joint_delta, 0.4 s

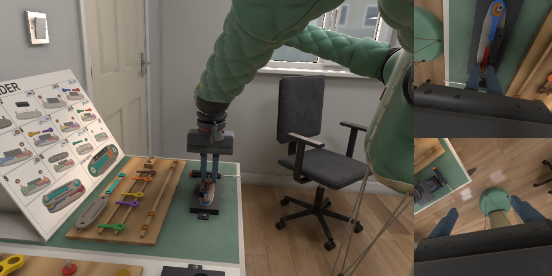R joints 105 22 -79 118 -71 97 -81, 537 84 1114, 0 0 -100, 0 -100 0, 110. L joints -45 123 29 130 95 -60 -16, 577 338 850, 0 0 -100, 97 26 0, 15. Torso joints 564. Base. Camera 359 993 1190, 31 -89 -32, -94 -34 4

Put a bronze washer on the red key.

L499500500500501500499515 B500500500
